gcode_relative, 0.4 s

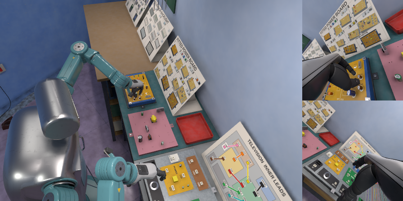R 403 -252 1120, 0 0 -100, 100 0 0, 96, tips 15 -12 123, 21 106 124, 4 106 125. L 514 319 932, 4 2 -100, -87 -49 -4, 6, tips 15 -32 124, 15 -63 126, 6 -44 72. Base. Camera 318 -536 1916, 20 61 -76, 96 -28 3

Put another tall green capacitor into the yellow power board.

T2 G91 G1 X0.9 Y-73.6 Z0.3 A0.1 B-0.4 C-30.7 S11.7
T2 M100 (index) 0.2 1.1 -0.6
